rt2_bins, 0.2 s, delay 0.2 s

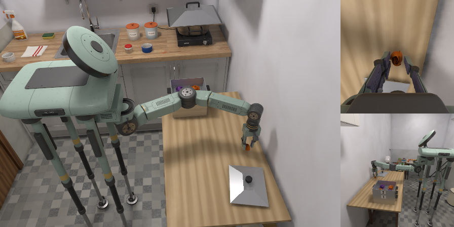R 894 -29 180, 0 -1 -100, 100 1 0, 35. Base. Camera 460 -1001 1311, 0 75 -66, 100 -4 -4

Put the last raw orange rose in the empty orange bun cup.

0 117 140 148 128 128 128 185 128 128 128
